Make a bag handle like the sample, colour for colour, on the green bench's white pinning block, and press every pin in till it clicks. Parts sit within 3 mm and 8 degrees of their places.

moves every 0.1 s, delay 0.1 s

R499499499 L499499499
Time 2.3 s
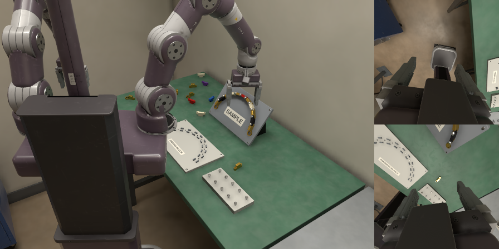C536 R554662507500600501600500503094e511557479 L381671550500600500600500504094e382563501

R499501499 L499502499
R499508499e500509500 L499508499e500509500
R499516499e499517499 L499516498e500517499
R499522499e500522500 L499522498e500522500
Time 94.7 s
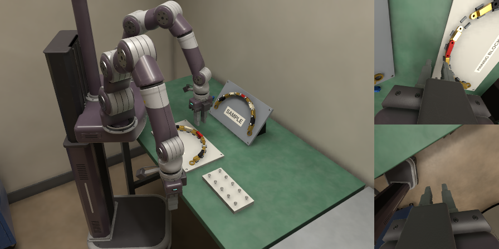C536 R491703419500600500527500404026e468587450 L516711549500600499422500438026e483593566

L502499568501485500500
L502500568501485500500
L502500568501485500500
L502499568501485500500
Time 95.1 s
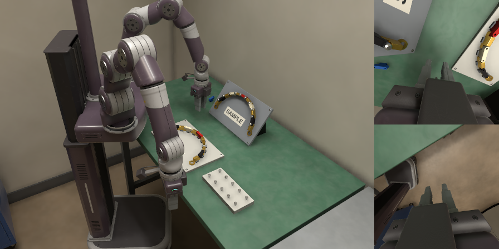C536 R491703419500600500527500404026e468587450 L518711574500600499435499424026e484592579

L502499568502485500500
L503500569502485500500
L502500569501485500500
L502499569501485500500
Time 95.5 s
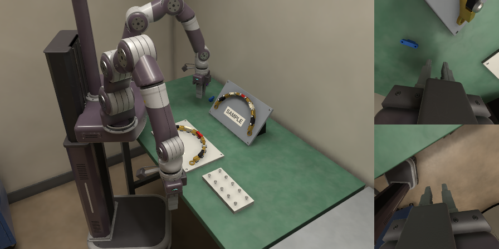C536 R491703419500600500527500404026e468588450 L519711607500600499457499410026e484594600

L502499569502485500500
L502500569502485500500
L502500569502485500500
L502500568502485500500
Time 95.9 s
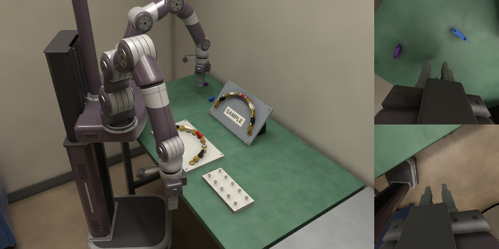C536 R491703419500600500527500404026e468588450 L520711637500600499478499402026e484599616

L502499568501484500500
L502499568501484500500
L501501566502486500500
L501505558502490500500
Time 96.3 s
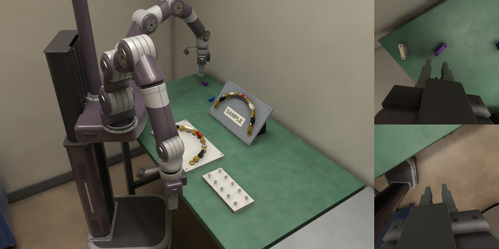C536 R491703419500600500527500404026e468588450 L521711666500600499501499400026e483610632

L501508545501493500500
L500510528501496500500
L500510514
L499506505
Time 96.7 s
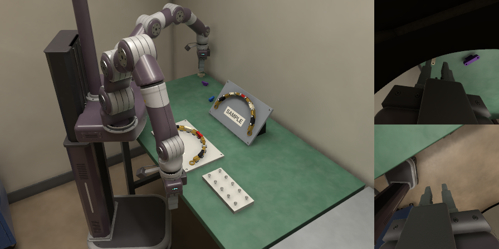C536 R491703419500600500527500404026e468588450 L522714682499600499510499400026e483619638

L499501501501499499500
hold
hold
hold
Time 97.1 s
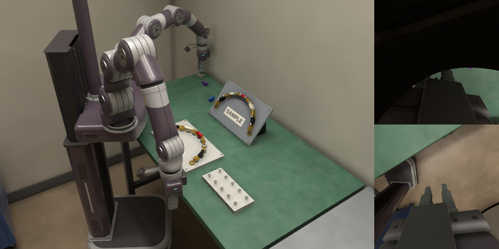C536 R491703419500600500527500404026e468587450 L522716683500600500511500401026e483620639

hold
L500500499
hold
L499499499
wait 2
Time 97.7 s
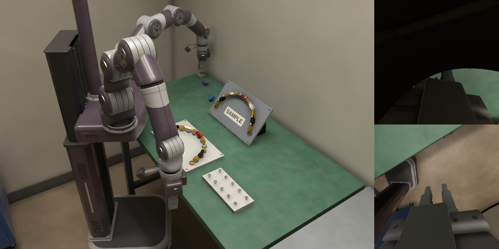C536 R491703419500600500527500404026e468587450 L522716683500600500511500401026e483620639

L499501500
L500509500
L500517499
L500517499
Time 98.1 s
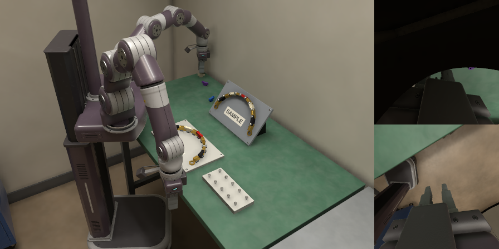C536 R491703419500600500527500404026e468588450 L522719683500600500511500401026e484623640

L499513500
L499506500
hold
hold
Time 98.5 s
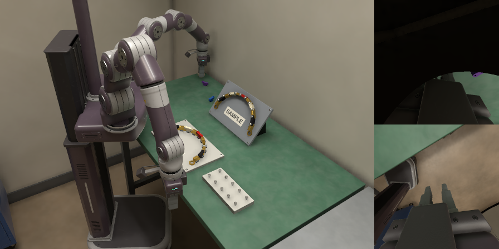C536 R491703419500600500527500404026e468587450 L522724683500600500511500401026e485626640

hold
hold
L499499500500500500474
hold
hold
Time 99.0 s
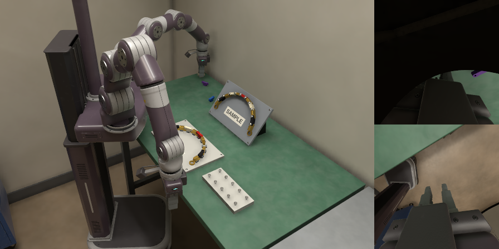C536 R491703419500600500527500404026e468587450 L522724683500600500511500401010e485626640

hold
L499494499
L499486499
L499475494500502500500
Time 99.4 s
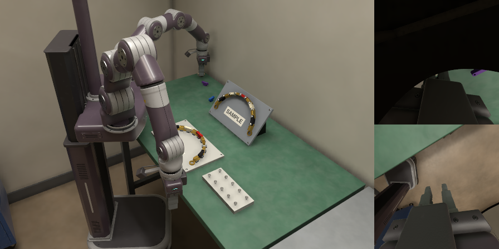C536 R491703419500600500527500404026e468587450 L522721683500600500511500401010e484624640

L499465485500505500500
L499467469500508500500
L498478452500512501500
L498489441499516501500
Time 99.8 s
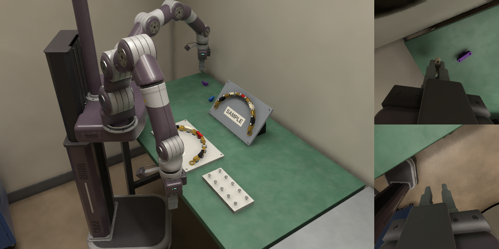C536 R491703419500600500527500404026e468587450 L522709670500600501499501400010e483608631

L498495437499518500500
L498499436499519500500
L498500436499519501500
L498500436498519501500
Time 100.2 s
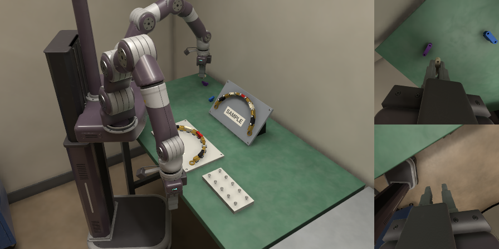C536 R491703419500600500527500404026e468587450 L522708646500600501475501403010e483600620

L498499436498519500500
L497499436499519500500
L497500436499519500500
L498500436498519500500
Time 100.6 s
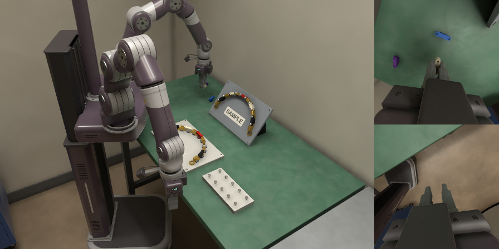C536 R491703419500600500527500404026e468587450 L521708615500600501446501416010e484593601

L498500437498519500500
L498499441499518500500
L498499447499516500500
L498500451498515500500
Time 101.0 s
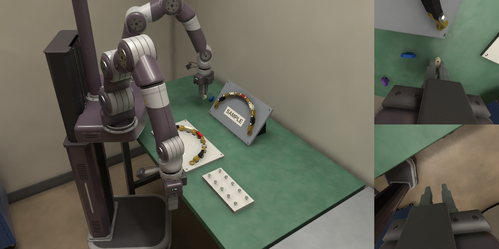C536 R491703419500600500527500404026e468587450 L521708592500600501427501431010e484591589

L498500452498514500500
L498500448499515500500
L498499442499518501500
L498499438499519501500
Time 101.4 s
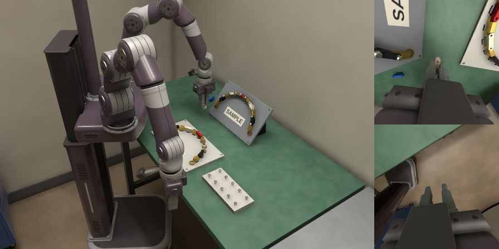C536 R491703419500600500527500404026e468587450 L521708566500600501412500453010e484592573

L498499437499519500500
L498500436498519500500
L497500437498519500500
L498500438498517500500
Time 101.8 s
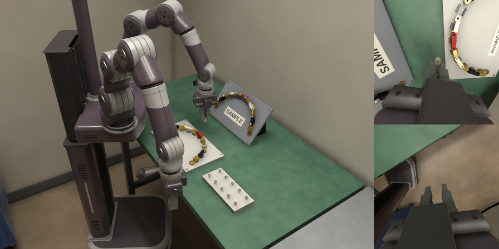C536 R491703419500600500527500404026e468587450 L521708539500600501402500480010e483595558

L498502439499514500500
L498507448499511500500
L499515463499508500500
L499518479
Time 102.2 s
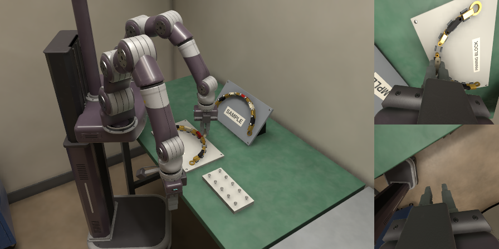C536 R491703418500600500527500404026e468587450 L521711518500600501400500495010e483600548

L499516492498502499500
L499510498
L498505501
hold
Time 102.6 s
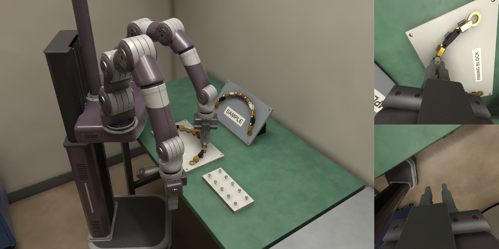C536 R491703419500600500527500404026e468587450 L521717514500600500400500498010e485606543

L499499501
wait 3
L499499502
hold
hold
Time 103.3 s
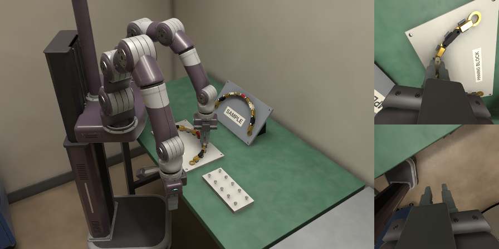C536 R491703419500600500527500404026e468587450 L521717515500600500400500498010e485606543

hold
L499500500
L499502500
L500503500
L500504501
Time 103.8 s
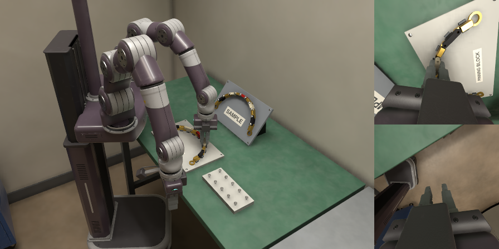C536 R491703419500600500527500404026e468587450 L521718514500600500400500498010e485607543

L499504501
L499506501
L500499501500500500500
L499499501
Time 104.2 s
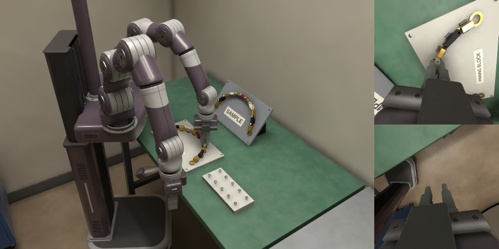C536 R491703419500600500527500404026e468587450 L521718514500600499400500498010e485607543

hold
hold
hold
hold
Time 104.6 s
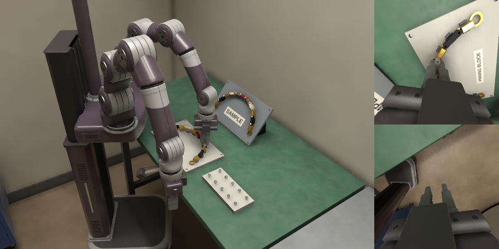C536 R491703419500600500527500404026e468587450 L521718514500600499400500498010e485607543

hold
L499500502501500500500
hold
L498501503
hold
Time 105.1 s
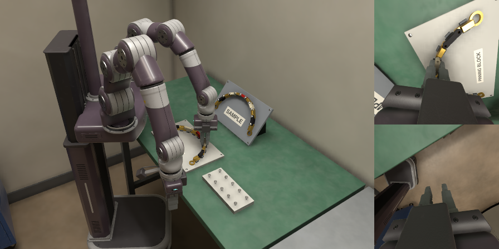C536 R491703419500600500527500404026e468587450 L521718515500600500400500498010e485607543

L499500502
L499501502
L499502501
L499504500
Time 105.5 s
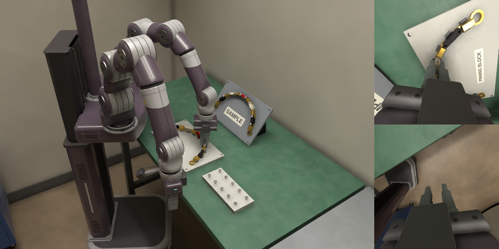C536 R491703419500600500527500404026e468587450 L521719515500600500400500498010e485607543

L499504500
L500504500
hold
hold
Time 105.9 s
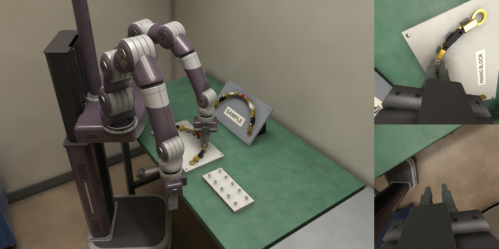C536 R491703419500600500527500404026e468587450 L521721515500600500400500498010e486609542

hold
R499499501500500500497 L499501501500500500516
hold
hold
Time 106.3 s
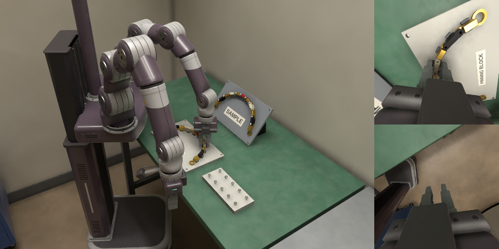C536 R491703419500600500527500404023e468587450 L520721515500600500400500498026e486609542

hold
R501499503 L499496501
R506499510500498500500 L499488501
R514500520500495500500 L499479504499499500500
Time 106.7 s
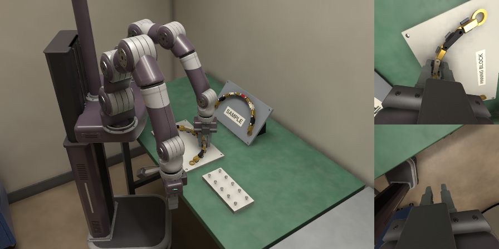C536 R492703419500600500527500404023e468587450 L520720515500600500400500498026e486609542

R524502534500488500500 L499470513500497500500
R533503546500482499500 L498468526500494500500
R537502551500479499500 L498476543500491500500
R538502553500477499500 L498486556500489501500
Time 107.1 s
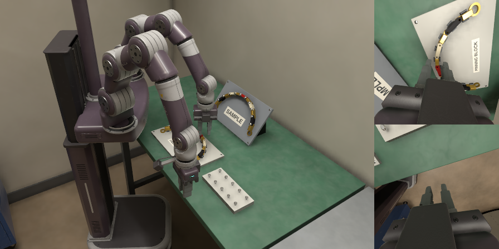C536 R506704438500600499550500413023e477587460 L520707525501600499401501490026e482597552

R539503554501477499500 L497493561501487501500
R539504553501477500500 L497496562501487500500
R539504552501477499500 L496497563501487500500
R537505550501479499500 L496498563501487501500
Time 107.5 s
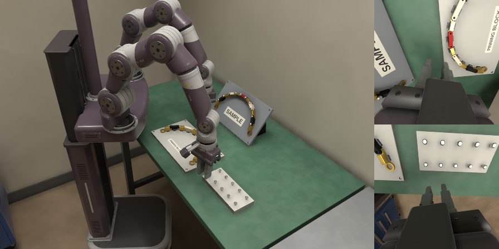C536 R521706458499600499574500432023e485589470 L520705549501600499404500473026e481592563

R531508544501482499500 L496498563501487501500
R524511534501487499500 L497497563501486500500
R514511520501492499500 L497497563501486500500
R506510509501496499500 L497498563501487500500
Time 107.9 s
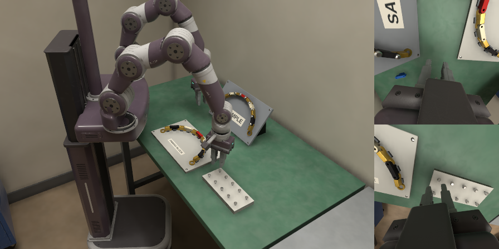C536 R533711476499600499588500452023e495595481 L519704579500600498412500452026e480588581

L496498562502487500500
L496497558502488501500
L497498550501491501500
R499500500 L498499540501494500500
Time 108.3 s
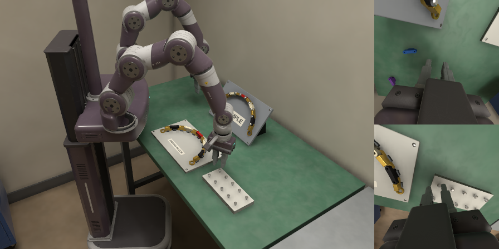C536 R534712477500600500588500453023e496596481 L517703604500600498422499438026e479588595

L498499527502497500500
L498499515502498500500
L499499507
hold
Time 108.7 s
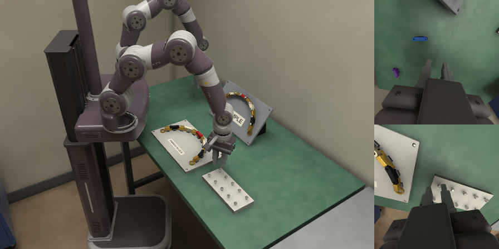C536 R534713477500600500588500453023e496596481 L517703612500600500424500435026e479588598

L499499500
hold
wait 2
L499500499
hold
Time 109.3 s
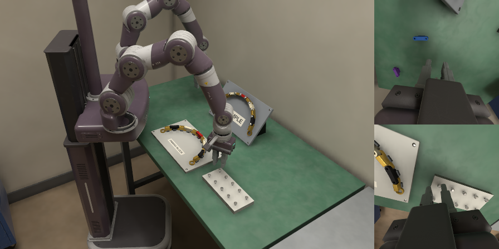C536 R534713477500600500588500453023e496596481 L517703612500600500424500435026e479588598

hold
R501503497
R503507495
R502510496
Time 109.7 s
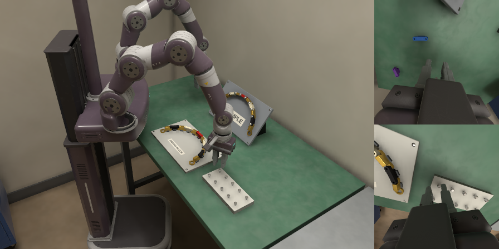C536 R534714476500600500588500453023e498598480 L517703612500600500424500435026e479588598

R500512498
R500510500
R500506500 L499499500
R499503500
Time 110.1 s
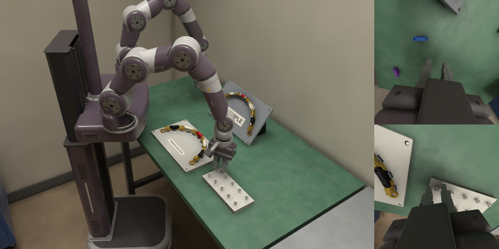C536 R535719475500600500588500453023e500601480 L517703611500600500424500435026e479588598

hold
hold
hold
R499499500500500500477
hold
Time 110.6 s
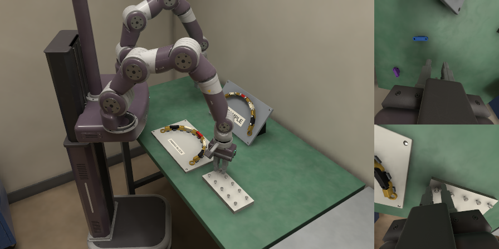C536 R535719475500600500588500453023e500601480 L517703611500600500424500435026e479588598

hold
hold
R499494500
R499485500
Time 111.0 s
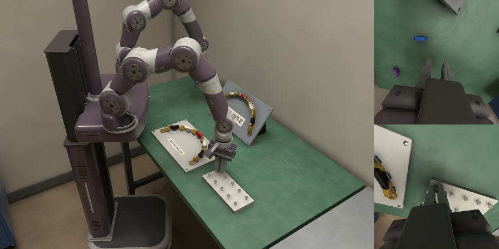C536 R535719475500600500588500453010e500601480 L517703612500600500424500435026e479588598

R494476504
R486468513
R475472524
R464484535
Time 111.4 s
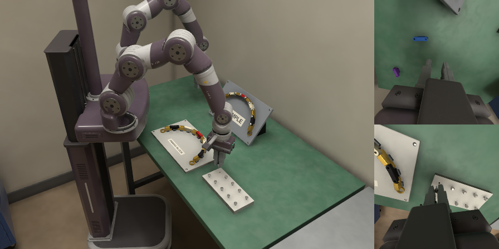C536 R531708479501600500588499453010e491591484 L517703611500600500424500435026e479588598

R462494538
R466500534
R475504524
R487508512
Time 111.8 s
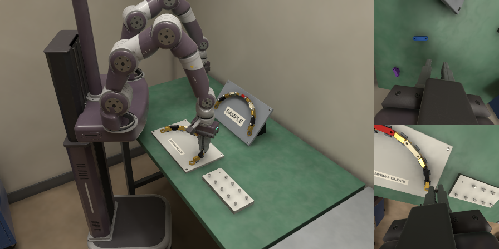C536 R516706494501600499588499453010e484586492 L517703612500600500424500435026e479588598

R495508504501500500500
hold
R498500500
hold
